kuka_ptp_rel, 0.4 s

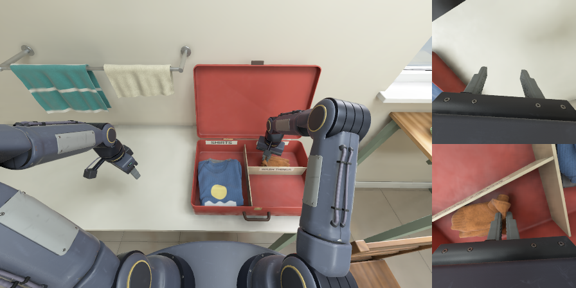R joints -2 54 -12 81 -15 45 27, 556 -241 62, 0 0 -100, 37 93 0, 7. L joints 8 15 -8 113 -23 43 -30, 405 323 192, 9 0 -100, 50 86 5, 61. Torso joints 548. Base. Head 0 50. Camera 50 0 777, 64 0 -77, 0 -100 0

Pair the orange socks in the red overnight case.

R: PTP_REL {A1 -1.01, A2 2.54, A3 0.02, A4 -1.52, A5 0.19, A6 -0.57, A7 1.42}
R: GRIP(7.0)
